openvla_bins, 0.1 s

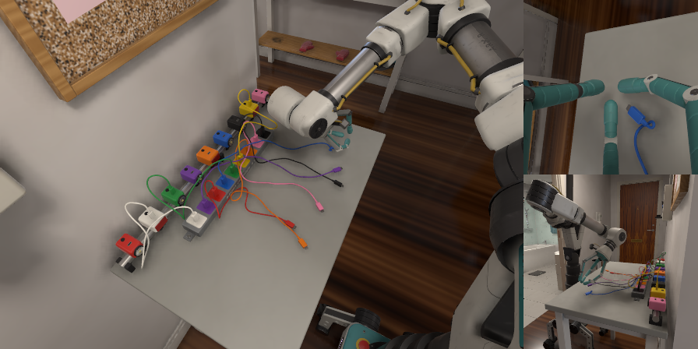R 254 -118 864, 66 12 74, -56 73 39, 17, tips 0 -14 199, 14 8 198, -12 7 198. Base. Camera 681, -4 -62 -79

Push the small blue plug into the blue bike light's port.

124 130 134 128 128 128 26 128 128 128 128 128 128 128 128 128 128 128 128
